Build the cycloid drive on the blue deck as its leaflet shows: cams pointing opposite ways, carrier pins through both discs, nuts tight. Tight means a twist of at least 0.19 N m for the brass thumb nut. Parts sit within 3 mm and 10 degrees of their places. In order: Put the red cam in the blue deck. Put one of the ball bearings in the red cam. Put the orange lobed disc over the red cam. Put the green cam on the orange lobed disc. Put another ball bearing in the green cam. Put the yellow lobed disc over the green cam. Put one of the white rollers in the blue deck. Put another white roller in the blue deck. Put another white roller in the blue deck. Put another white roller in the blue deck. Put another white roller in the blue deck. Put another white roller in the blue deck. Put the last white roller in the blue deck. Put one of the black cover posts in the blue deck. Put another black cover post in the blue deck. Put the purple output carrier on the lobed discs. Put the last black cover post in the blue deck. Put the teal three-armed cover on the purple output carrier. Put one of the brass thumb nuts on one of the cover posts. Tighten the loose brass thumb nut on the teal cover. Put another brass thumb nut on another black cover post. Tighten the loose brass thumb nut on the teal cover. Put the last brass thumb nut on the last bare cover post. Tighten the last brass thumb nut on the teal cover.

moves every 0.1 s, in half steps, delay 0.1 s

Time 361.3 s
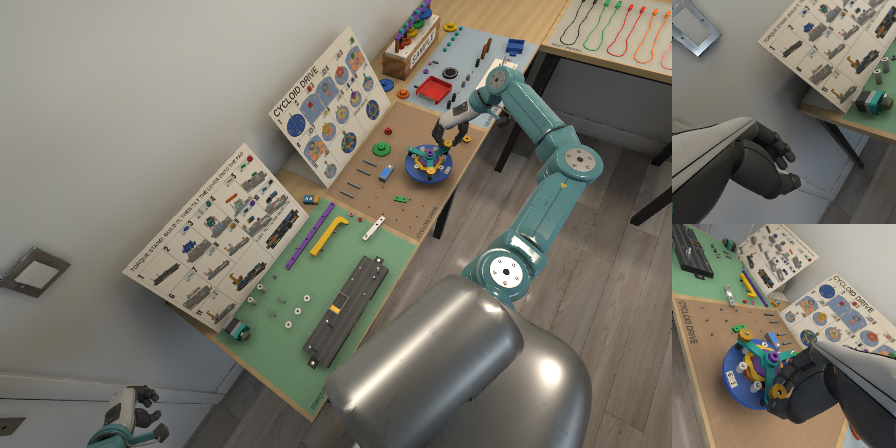C561 R557706428500600496401500511017t515530625i524562626m506562625e601660363 L376693255500600499563499423016t515469625i524437626m507437626e420647169

R500504500
hold
R500500500
R498500500
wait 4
R498500500504522499500t501514496i499491497
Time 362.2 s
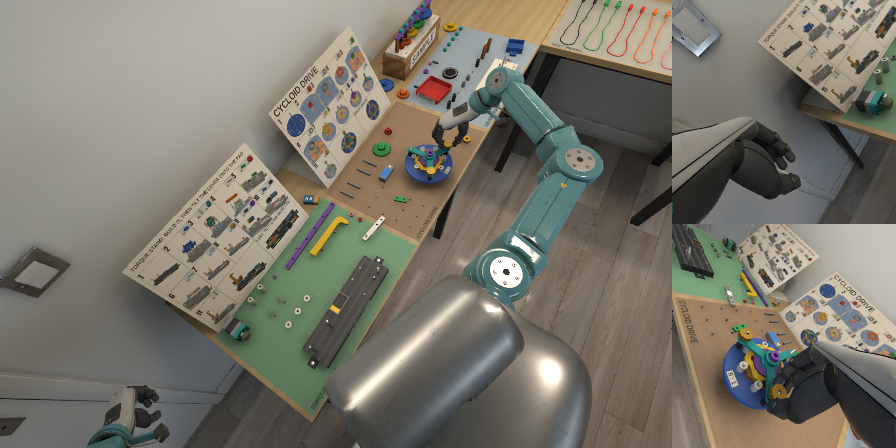C561 R557706428500600496401500511017t514530625i524562626m506562625e601660363 L376693255500600499563499423016t515469625i524437626m507437626e420647169

R498500498506548499500t502515496m500495498
R500500498506574499500
R500502500502592500500
R500500500500596500500e534482459
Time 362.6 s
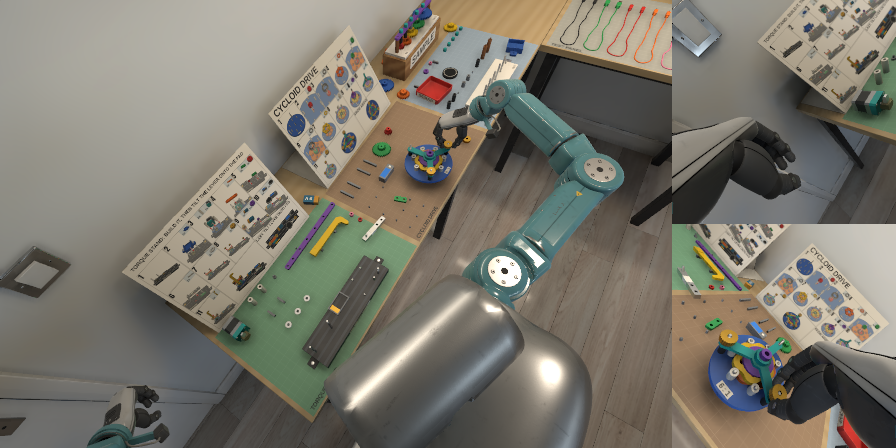C561 R557706428500600499418501557016t513530625i524561626m506562625e610659354 L376693254500600500563499423016t515469625i524437626m507437626e420647169

R500500498500592502500
R500502498500590502500
R500502498500592500500e498492502
R498502500500596500500
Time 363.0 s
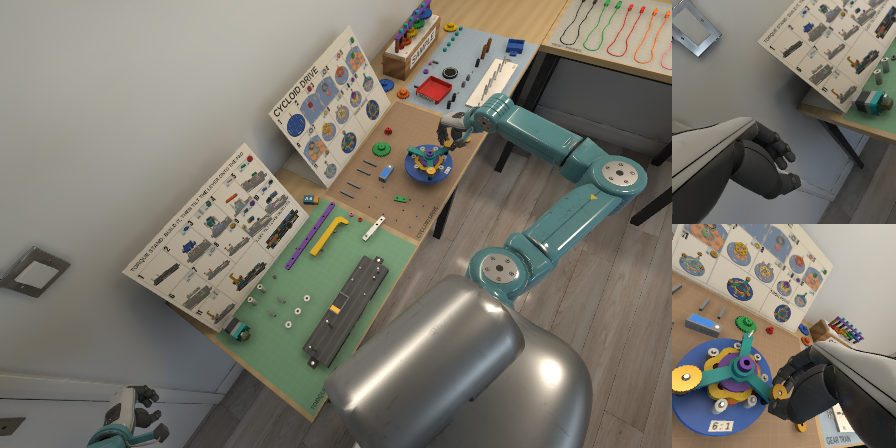C561 R557706428500600500470500595016t513531625i524562626m506563625e613655350 L376693255500600499563499423016t515469625i524437626m507437626e420647169

R498502500500604500500t505515496i498491497
R498502500500610500500e455504553
R498502500500616500500
R498500500500618500500
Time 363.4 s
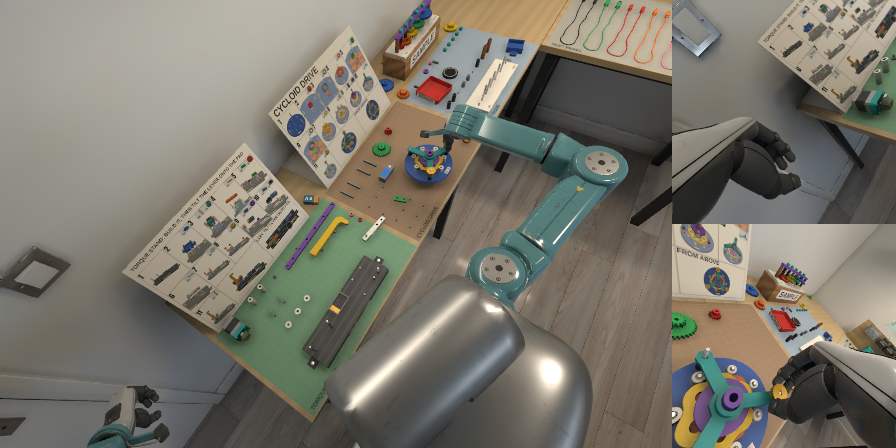C561 R557706428499600501545500589016t513531625i524561626m506563625e604656360 L376693255500600499563499423016t515469625i524437626m507437626e419647169

R498502500498618498500
R498502498498616498500
R498500498498588498500
R498500498498550498500
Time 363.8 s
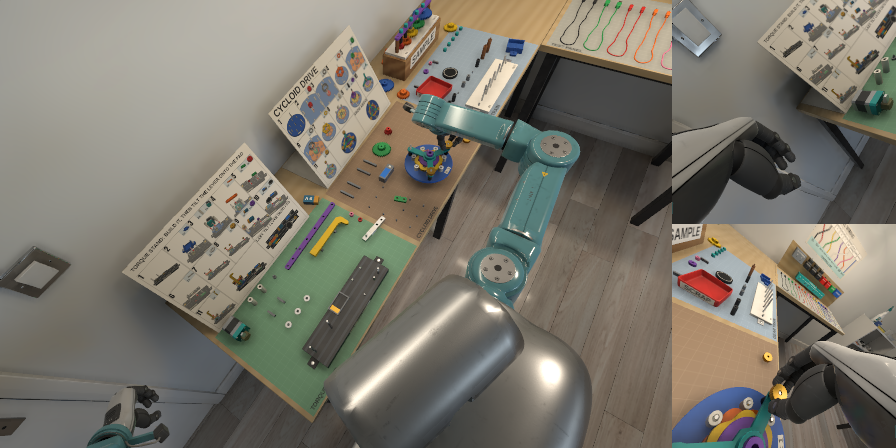C561 R557706428499600501594500533016t513531625i524562626m506563625e589657372 L376693255500600499563499423016t515469625i524437626m507437626e420647169

R498502498498526498500t506515496m500493498
R498502498498520498500
R496502499498518500500e485500508
R496502499498518500500e485498508
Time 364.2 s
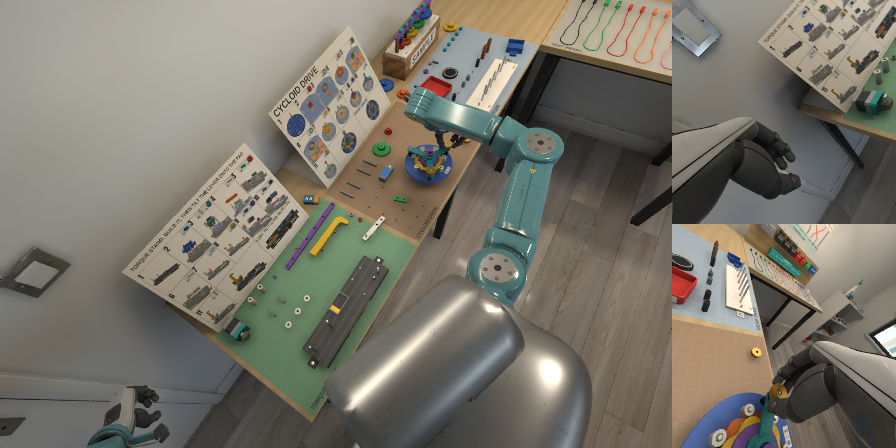C561 R557706428500600501599500517016t515531625i524562626m506563625e585658374 L376693255500600500563499423016t515469625i524437626m507437626e420647169

R498502500498518500500
R498500500498518500500
R498500500498518500500e487486508
R498500500498518500500
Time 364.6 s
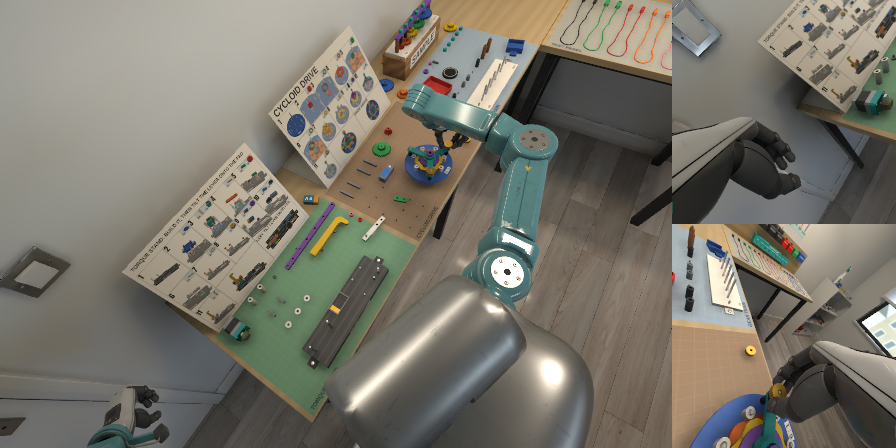C561 R557706428500600501600500504016t515531625i524562626m506563626e582656375 L376693255500600499563499423016t515469625i524437626m507437626e420647169

R498500500500518500500
R498500500500518500500
R498500500498518500500t503513496m500494498
R498500500498530500500t501506499i499496499m500497499
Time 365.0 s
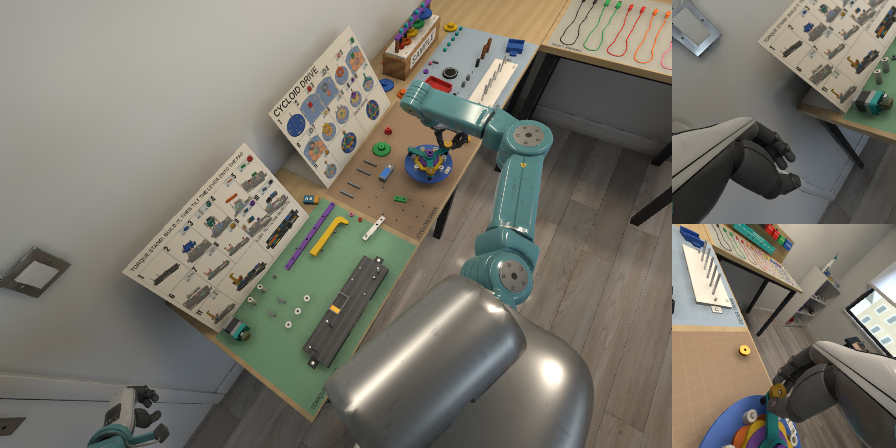C561 R557706428501600501600500491016t515531625i524562626m506562626e579653376 L376693254500600499563499423016t515469625i524437626m507437626e420647169

R498500500498544500500t500499500i500501500m500501500e463472511 Le498500500
R498500500500520502500t500499500i500501500
R500502500500476502500t500498500i500501500m500502500
R500504500498430500500t500498500i500501500m500501500
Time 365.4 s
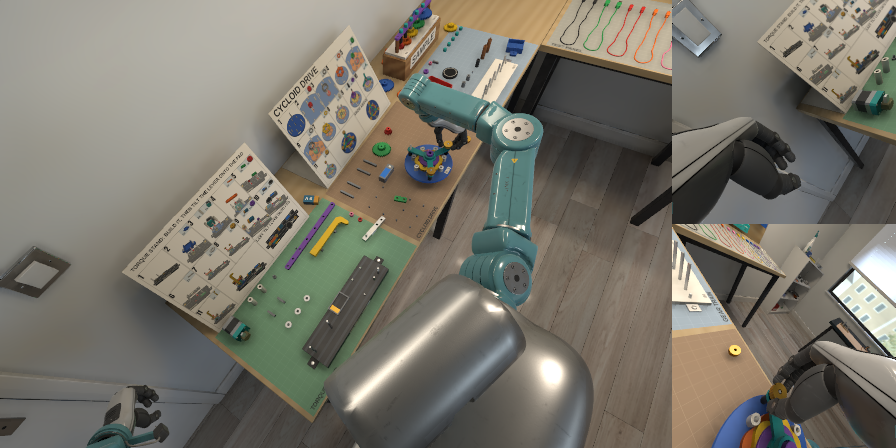C561 R557706428500600501598500482020t515529625i525565626m506565626e577651377 L376693255500600499563499423016t515469625i524437626m507437626e420647169

R500502500498398500500t500496500i500503500m500504500
R500498500500382500500t500494499i499506499m500507499
R502498500500378500500t500496499i499505499
R502500500500378500500i499502500m500501500
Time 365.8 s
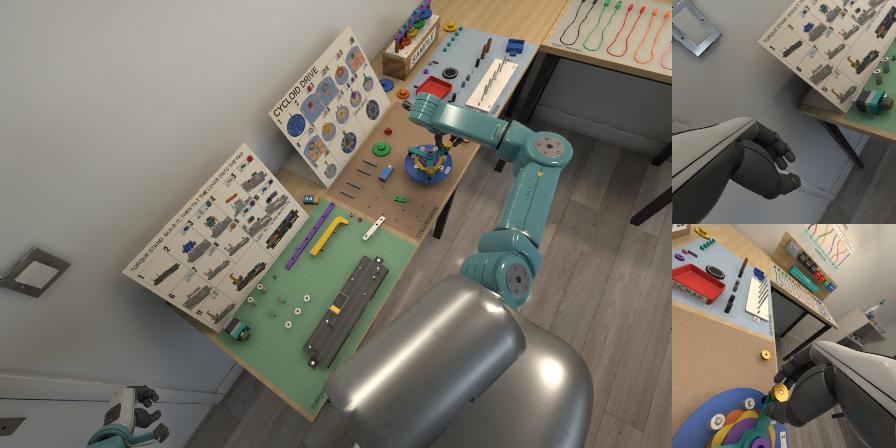C561 R556706428500600500581500559031t515524624i524570625m506571625e594662368 L376693255500600500563499423016t515469625i524437626m507437626e420647169

R500500500500378500500
R502500500500378500500i500499500
R502500500500378500500e551542436
R500502500500380502500
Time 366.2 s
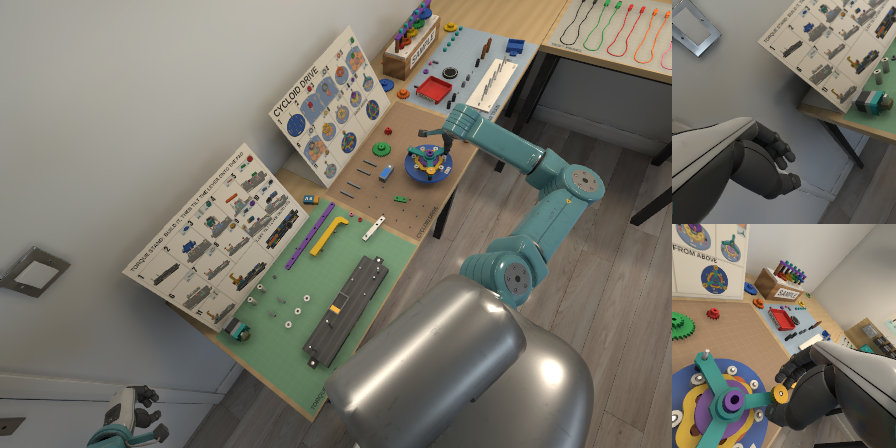C561 R557706428500600500506500600030t515524624i524569625m506570626e607673354 L376693254500600500563499423016t515469625i524437626m507437626e420647169

R500502500500384502500e530490467
R500500500498390502500e519460489
R500500502498396502500
R498500502498396502500
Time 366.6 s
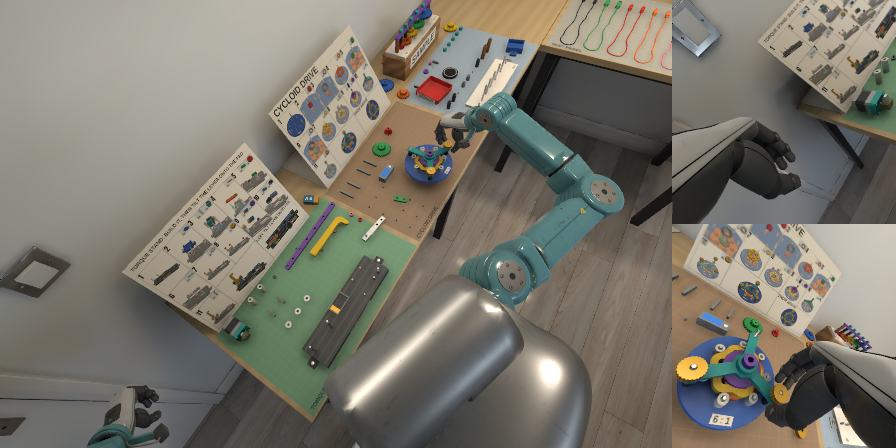C561 R557706428500600500432501573030t515524624i524569625m506569626e611669352 L376693254500600500563500423016t515469625i524437626m507437626e420647169

R498500502500392502500
R498500500500388502500
R500500500500384500500
R500500500500382500500t500502500i500498500m500497500
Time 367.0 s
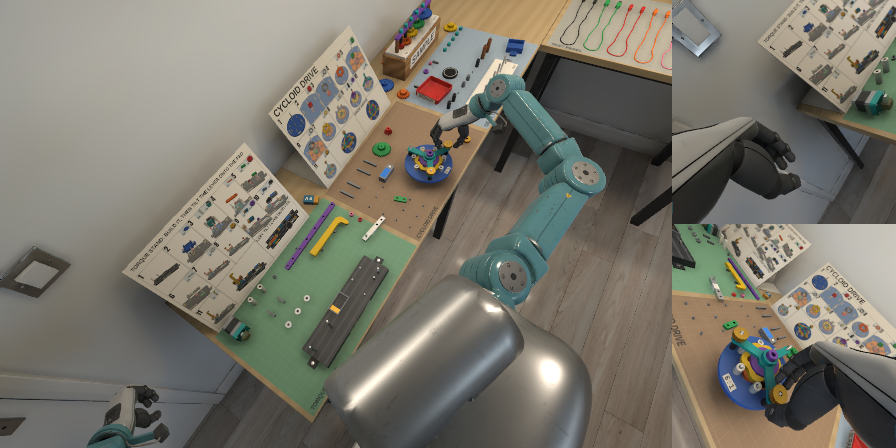C561 R557706428500600499400500502030t515524624i524569625m506569626e600664364 L376693255500600499563499423016t515469625i524437626m507437626e420647169

R498500500500400500500t500504500i500495500m500494500
R498498500500426498500
R500500500502458498500t500504500i500495500m500494500
Rt500499500i500495500m500494500
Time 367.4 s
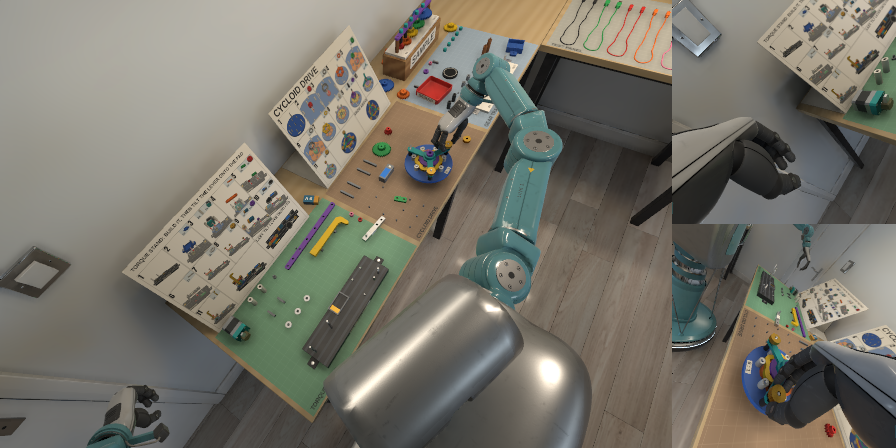C561 R556706428499600500414499449022t515526624i524564625m506563626e583656375 L376693255500600499563499423016t515469625i524437626m507437626e419647169

R500502500500496498500i500495500m500494500
Ri500497500m500499499
Rt501507499i500499499m500498498
Rt501513498i499497499m500497498
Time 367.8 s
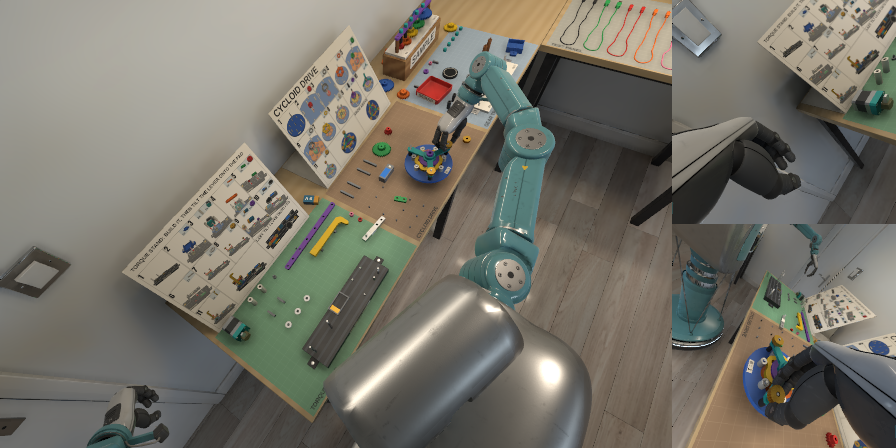C561 R556706428500600500415500447020t515526624i524561626m506560625e582656375 L376693255500600499563499423016t515469625i524437626m507437626e420647169

Rt501512498
Ri499495499m500496499
R504502499i499494498m500495498
Rt502511497m500494498
Rt502512497i499494498
Rt502513497i499493498
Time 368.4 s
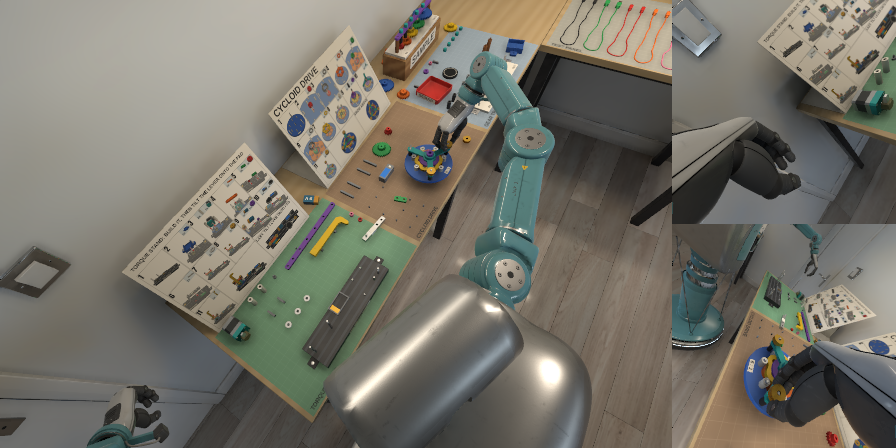C561 R557706428500600500415500447017t515529624i524562625m507560625e582656376 L376693255500600499563499423016t515469625i524437626m507437626e419647169

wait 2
R504500497500526498500
R504500497500554498500
R504502497500586500500e596548440
R504502499500608500500
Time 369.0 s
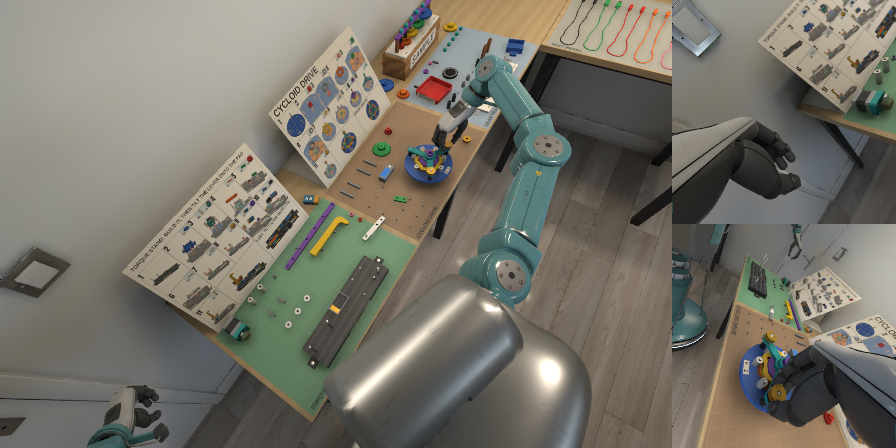C561 R557706428501600500402501480017t513529624i524562625m507561626e594661369 L376693255500600500563499423016t515469625i524437626m507437626e420647169

R502502498500620502500t504512497m499492497
R504502497500620502500
R504502497500614502500e557520433
R502502498500608502500
